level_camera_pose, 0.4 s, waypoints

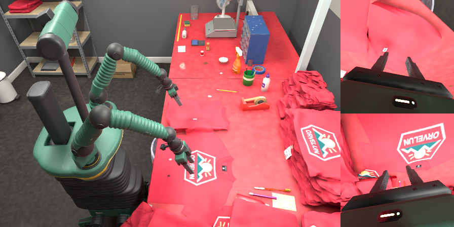R 53 1074 760, 40 91 -3, 8 0 100, 55. L 2 1094 1310, 40 91 9, -23 0 97, 55. Base. Camera 1275, -4 68 74, 100 5 0
R513769440540591497508500600055 L501773578540591509477500597055 B500500500

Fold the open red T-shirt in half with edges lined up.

R513769440540591496508501600055 L501774578540591509477500597055 B535465442
